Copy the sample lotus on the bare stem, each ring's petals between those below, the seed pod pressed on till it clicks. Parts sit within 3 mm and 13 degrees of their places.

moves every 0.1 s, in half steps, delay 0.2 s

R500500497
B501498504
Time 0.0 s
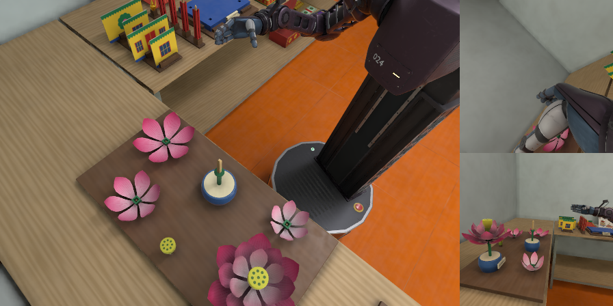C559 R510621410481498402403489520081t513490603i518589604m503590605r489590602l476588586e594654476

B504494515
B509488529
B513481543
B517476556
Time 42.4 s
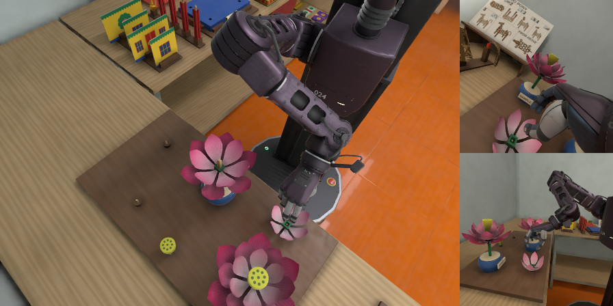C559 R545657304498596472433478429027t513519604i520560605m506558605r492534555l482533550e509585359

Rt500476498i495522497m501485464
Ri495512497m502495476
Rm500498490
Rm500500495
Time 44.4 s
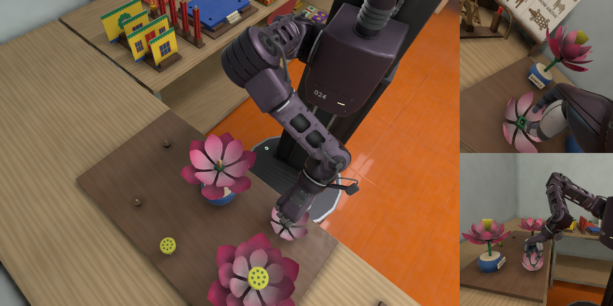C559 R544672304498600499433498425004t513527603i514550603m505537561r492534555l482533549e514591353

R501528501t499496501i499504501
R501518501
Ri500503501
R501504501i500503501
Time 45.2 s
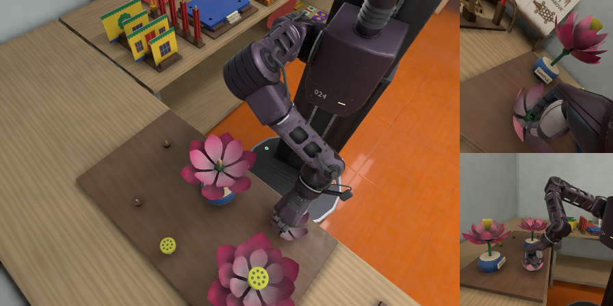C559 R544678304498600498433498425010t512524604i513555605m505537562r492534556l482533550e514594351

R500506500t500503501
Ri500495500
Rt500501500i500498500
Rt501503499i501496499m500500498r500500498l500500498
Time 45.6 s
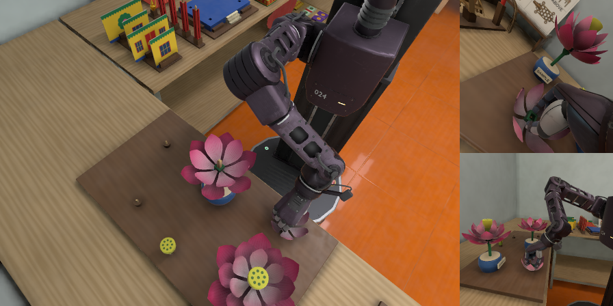C559 R544678304498600498433498425008t512525605i513553606m505537562r492534556l482533550e514594351

hold
Rm500500497r500500498
Ri500497499r500500498l501500498
hold
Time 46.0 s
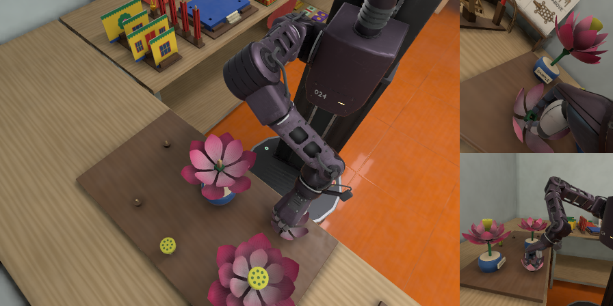C559 R544679304498600498433498425007t512525604i513553605m505537559r492533553l482533548e514594351

R501504501
R501498501
R501484501
R500462500497500500500
R497434503490500501500
R494412508482500501500e485440539
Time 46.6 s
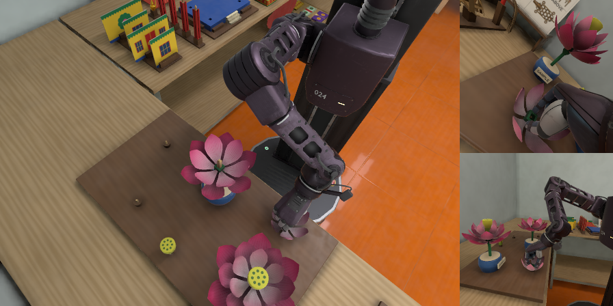C559 R544677304498600499433498425008t513525604i513553605m505537559r492533552l483533547e514593352

R483390516469500502500e474428557
R471378525460500502500e465424574
R455378531465500503500e470412594
R441386536474500505500e473416605
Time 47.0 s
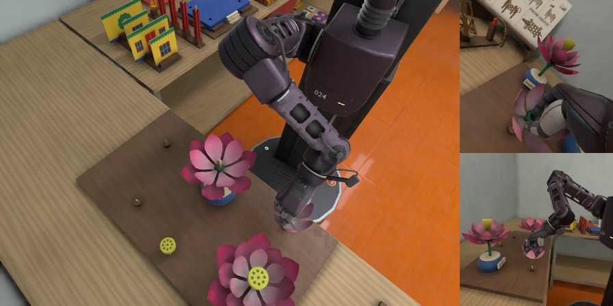C559 R542659305497599484434486427008t513525604i513553605m505537559r492533552l483533547e509580362

R425398543488500508500e462432618
R414410548501502507500e451454623
R404428552518502505500e441482621
R402444551531502501500e444500610
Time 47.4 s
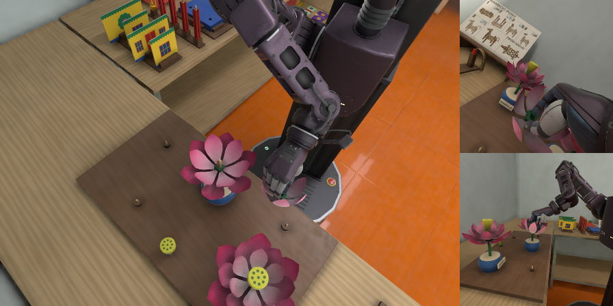C559 R530638312494595469434473430008t513525604i513553605m505537559r492533552l483533547e502567384

R407464547535502497500e452514592
R412480541533500494500e462518571
R427498536526500495500
R442510529519500496500
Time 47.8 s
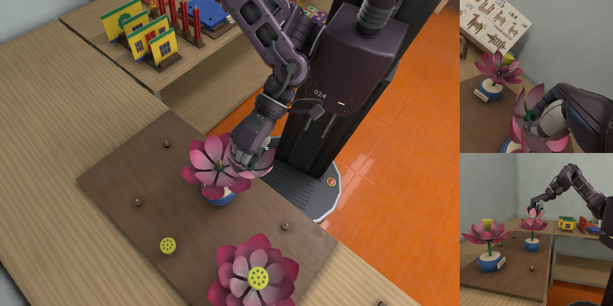C559 R511628323495599487433487427008t513525604i513553605m505537559r492533552l483533547e493568402

R463520519511500498500
R480522511
R493516504
R499506501
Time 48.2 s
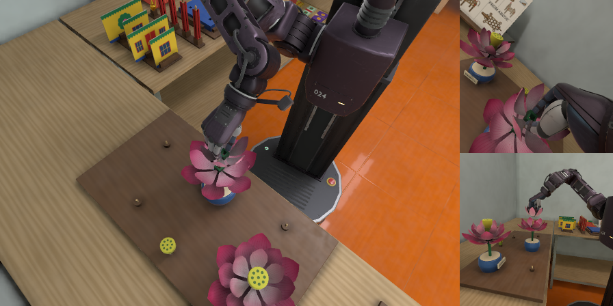C559 R500630329498600498433497425008t513525604i513553605m505537559r492533552l483533547e488572407

Rt499504499m500500499r500501499
hold
hold
hold
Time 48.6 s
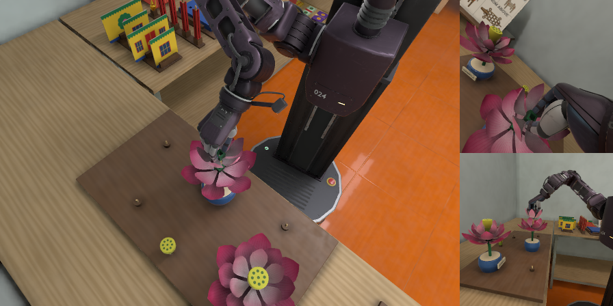C559 R500632329498600498433497425008t512525604i513553605m505537559r492534552l483533547e488573408

hold
R503506500506502497500
R501512499510502493500
R501516499509502495500
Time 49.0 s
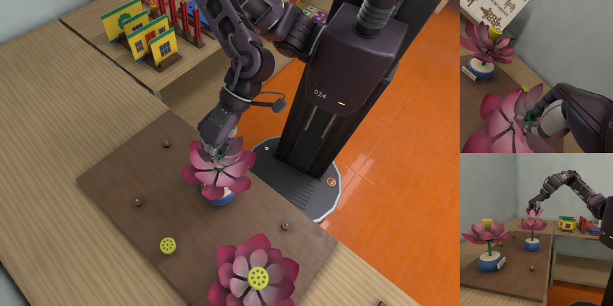C559 R500632329498600498433497426007t512525604i513553605m506537558r492534552l483533547e488573407

R501516499
R503516500
R503516500
R503520500e487520495
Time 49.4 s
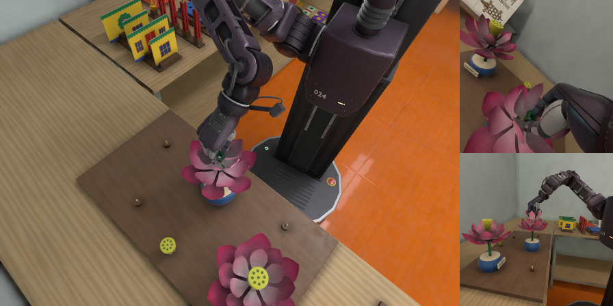C559 R500635329501600503432503426007t512525604i513553605m506537558r492534552l483533547e488574405

R503524500e483526494
R500528500t501503499
R501528499
R503522500
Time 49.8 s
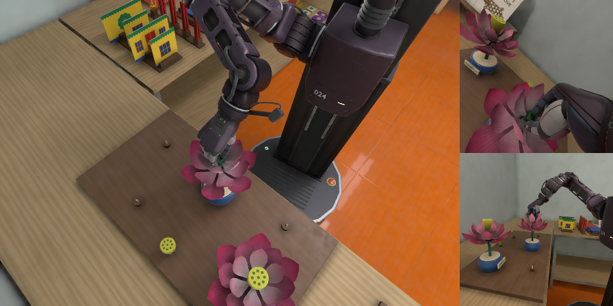C559 R500639329501600503432503426007t512525604i513553605m506537558r492534552l483533547e485577404

R503516500
hold
hold
hold
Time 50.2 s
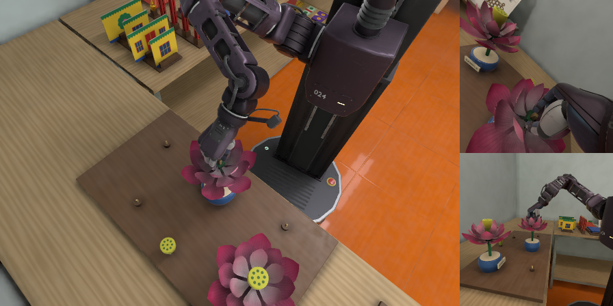C559 R500643329501600503432503426008t512525604i513553605m506537558r492534552l483533547e484579403

Ri500498499
Rt500501500i500499500
Rt500499500i500501500
Rt500496500i500503500
Rt500496500i500504500
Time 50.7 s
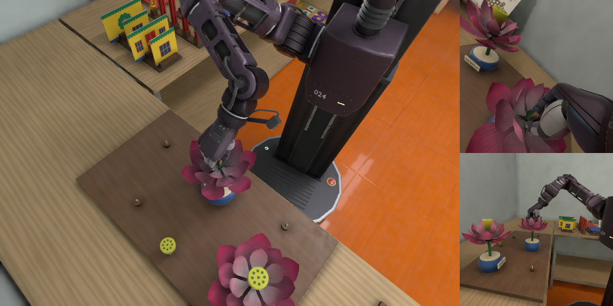C559 R500643329501600503432503426008t512525604i513553605m506537558r492534552l483533547e484579403

hold
Rt500497500i500503500
Ri499503500
R503498500t500497500i499503500
